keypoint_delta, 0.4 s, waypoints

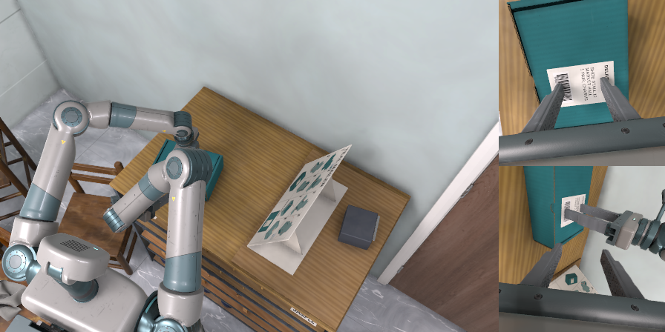R -254 1348 773, 54 44 72, 16 -89 43, 70. L -221 1448 916, 1 100 3, 33 -3 94, 66. Base. Camera 1544, 0 85 53, 100 0 0

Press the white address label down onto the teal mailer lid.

R501500501 L454429516512500536487502462 B500500500
